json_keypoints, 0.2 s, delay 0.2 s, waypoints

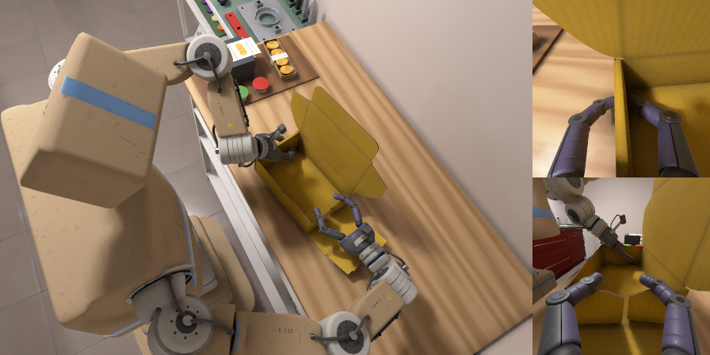R 459 -155 75, -13 99 -7, 99 13 0, 54, tips 0 -35 145, 0 35 146. L 476 74 26, 75 11 -65, 12 -99 -3, 13, tips 0 16 145, 0 -13 147. Base. Camera 103 -357 936, 26 36 -90, 88 -48 6
{"right": {"points": [474.6, -273.8, 83.7, 422.7, -159.8, 75.3, 495.8, -150.3, 75.3], "thumb": [0.0, -35.5, 145.5], "index": [0.0, 34.8, 146.1]}, "left": {"points": [386.4, 60.8, 104.3, 478.5, 58.1, 25.7, 474.5, 90.4, 26.7], "thumb": [0.0, 16.3, 145.4], "index": [0.0, -12.8, 146.7]}, "base": [0.0, 0.0, 0.000]}

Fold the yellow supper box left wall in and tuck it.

{"right": {"points": [472.0, -274.1, 74.2, 421.3, -159.4, 65.6, 495.7, -151.0, 65.5], "thumb": [0.0, -36.5, 145.6], "index": [0.0, 34.3, 146.2]}, "left": {"points": [385.8, 58.8, 83.9, 479.3, 57.5, 6.8, 475.0, 90.9, 8.4], "thumb": [0.0, 15.6, 145.2], "index": [0.0, -15.8, 146.7]}, "base": [0.1, 0.3, 0.000]}
